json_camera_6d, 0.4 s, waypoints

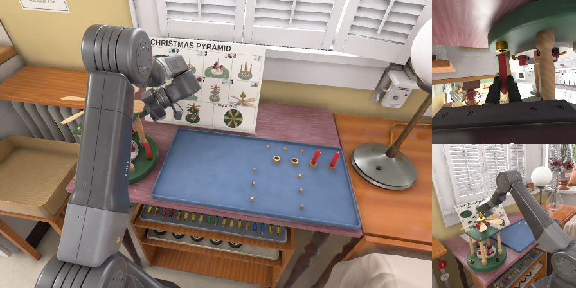R -291 -86 857, -88 48 2, 35 67 -66, 13. Base. Camera 643, 1 -71 -70
{"arm": {"position": [-0.291, -0.086, 0.857], "rotation": [0.332, 0.566, 0.755, 0.350, 0.669, -0.656], "gripper": 0.013}, "base": [0.000, 0.000, 0.000]}

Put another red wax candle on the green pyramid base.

{"arm": {"position": [-0.290, -0.081, 0.860], "rotation": [0.344, 0.563, 0.751, 0.350, 0.665, -0.660], "gripper": 0.010}, "base": [0.000, 0.000, 0.000]}
